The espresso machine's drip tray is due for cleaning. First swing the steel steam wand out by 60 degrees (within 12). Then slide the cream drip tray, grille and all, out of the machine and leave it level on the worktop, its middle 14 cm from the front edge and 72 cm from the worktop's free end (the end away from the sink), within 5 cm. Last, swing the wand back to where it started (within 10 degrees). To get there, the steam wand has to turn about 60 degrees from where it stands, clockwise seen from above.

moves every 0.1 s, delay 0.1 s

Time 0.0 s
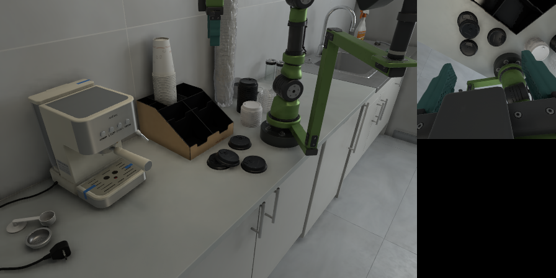C531 R506555489500600500494500600094e575525511

hold
R499503498500500501500
R498508495500500503500
R496517490499499507500
R493527484499499511500
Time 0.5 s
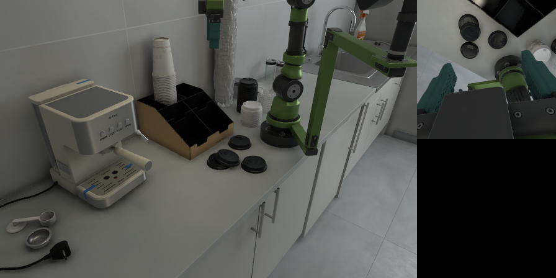C531 R505559486495600500493500600094e578525512

R490535479498500515500
R489540475498500518500
R488543473498499519500
R488544472498499520500
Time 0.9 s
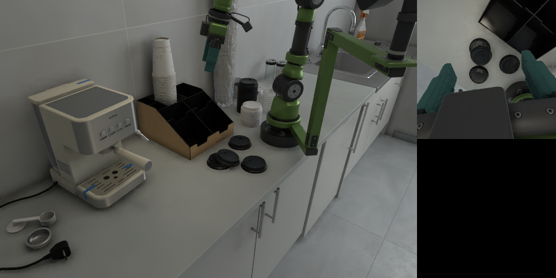C531 R500577476470595498492500600094e585525514

R488543472498499520500
R487543473498499520500
R488540475498499518500
R491535478498499516500
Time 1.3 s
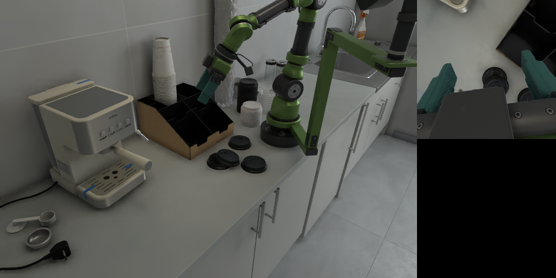C531 R494596464444583495492500600094e585525513

R493526483499499512500
R495517488499499508500
R498509493499499504500
hold
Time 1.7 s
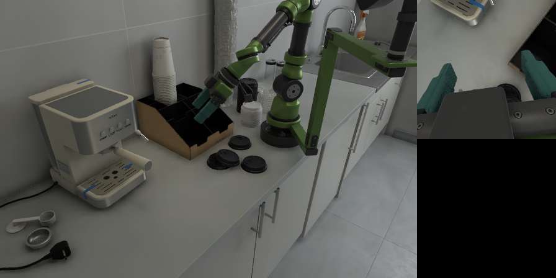C531 R492604459434575493490500600094e580525509

hold
R498500500500500501495
R491502500499499503500
R482505501499499505484
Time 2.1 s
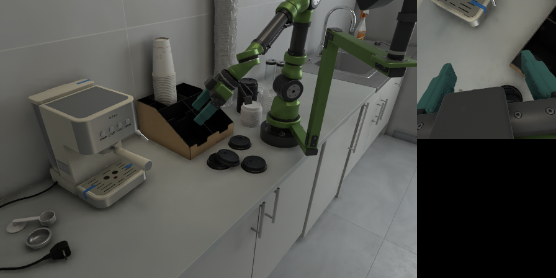C531 R490605458432573492489500599094e579525509

R471509502499498507500
R463511502499498510476
R460511501498497511500
R460511500498497511500
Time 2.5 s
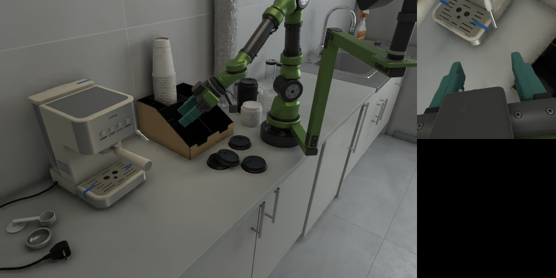C531 R475609459423563489486500599068e566525507

R459511501498497511489
R456511501498497512500
R456512500498497512489
R459512499498498510500
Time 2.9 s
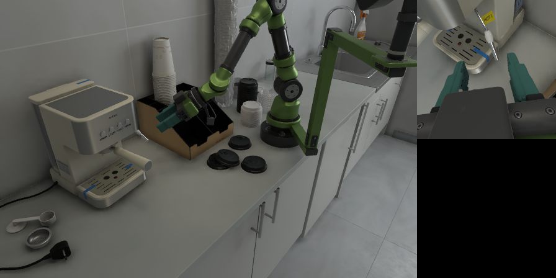C531 R457615460415549484482500598046e546531505

R465512497498498507491
R471512496
R476510496500500501495
R483507497
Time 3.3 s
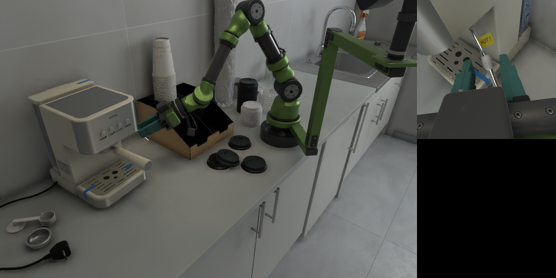C531 R443620459412544482480500598032e533538505

R490505498
R495502499
hold
hold
